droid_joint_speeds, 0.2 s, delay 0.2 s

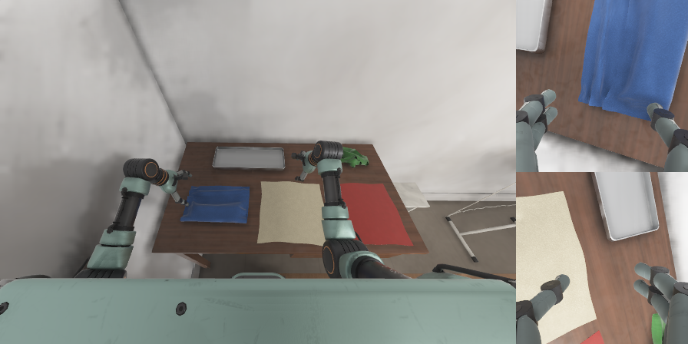R joints 17 -2 92 8 -87 12, 591 -173 926, 37 15 -91, 92 -22 34, 79, tips 0 -49 146, 12 47 147, -12 47 147. L joints 4 25 103 36 -91 13, 489 325 904, 24 -22 -95, -97 -13 -21, 112, tips 0 65 146, 12 -64 147, -12 -64 147. Torso joints 807. Base. Head 0 55. Camera 125 25 1561, 57 -1 -82, 0 -100 2

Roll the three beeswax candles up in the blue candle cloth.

[0.00, 0.00, 0.00, 0.00, 0.00, 0.00, 0.37, 0.000, 0.000, 0.000, 0.000, 0.000, 0.000, 0.000, 0.000, 0.000, 0.03, -0.26, 0.05, -0.33, -0.20, 0.56, 0.00, 0.000, 0.007, 0.000, 0.000, 0.000, 0.000, 0.000, 0.000, 0.000, 0.000, 0.000, 0.000, 0.00, 0.00, 0.00]
